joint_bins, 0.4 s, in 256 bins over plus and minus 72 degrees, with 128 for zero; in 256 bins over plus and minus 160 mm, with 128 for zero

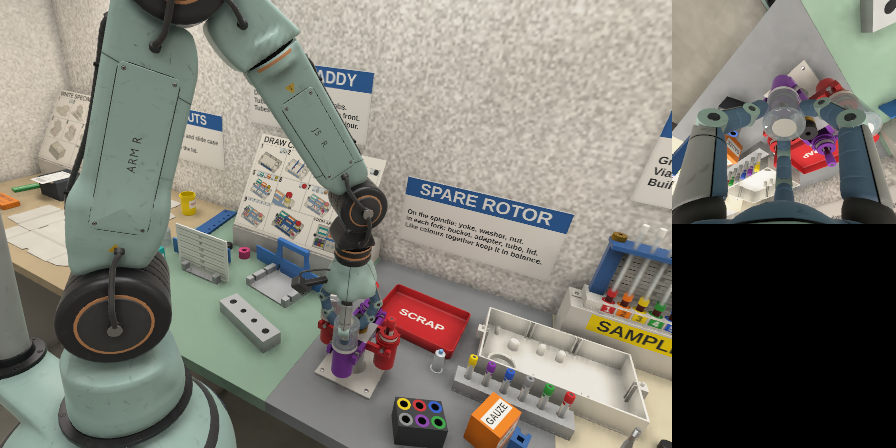R joints 38 6 136 8 32 -64, 260 -202 1009, 5 -1 -100, 94 33 4, 41, tips 0 -28 146, 25 14 146, -24 14 146. Torso joints 311. Base. Camera -231 -401 1474, 81 39 -44, 47 -88 8

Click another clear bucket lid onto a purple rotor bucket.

128 130 128 129 125 127 47 128 128 128 128 128 128 128 128 128 128 128 128 128
